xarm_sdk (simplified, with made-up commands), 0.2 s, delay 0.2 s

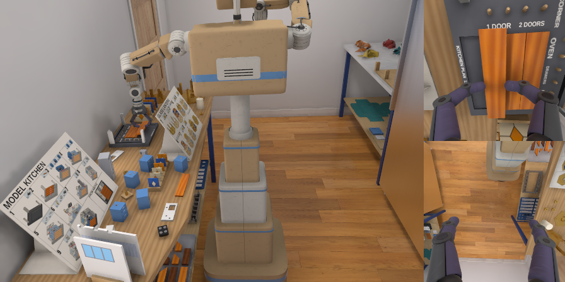R 392 -120 398, 0 0 -100, 0 100 0, 126, tips 0 -74 146, 0 74 147. L 223 597 47, -1 -1 -100, 1 100 -1, 31, tips 0 25 130, 0 -22 130. Base. Camera -1588 -20 959, 87 10 -49, 7 -99 -7
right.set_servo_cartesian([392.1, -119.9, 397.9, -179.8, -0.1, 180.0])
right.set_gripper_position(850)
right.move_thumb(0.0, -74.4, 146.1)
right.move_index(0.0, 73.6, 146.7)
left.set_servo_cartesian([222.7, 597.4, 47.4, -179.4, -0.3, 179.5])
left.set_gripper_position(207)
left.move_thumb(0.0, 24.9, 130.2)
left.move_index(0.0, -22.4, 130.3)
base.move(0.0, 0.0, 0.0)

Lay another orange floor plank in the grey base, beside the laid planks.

right.set_servo_cartesian([391.2, -120.1, 398.1, -179.9, -0.1, 180.0])
left.set_servo_cartesian([228.3, 596.6, 40.4, -180.3, 0.0, 180.3])
left.set_gripper_position(109)
left.move_thumb(0.0, 16.2, 126.0)
left.move_index(0.0, -9.5, 124.3)
base.move(0.2, 0.0, 0.0)
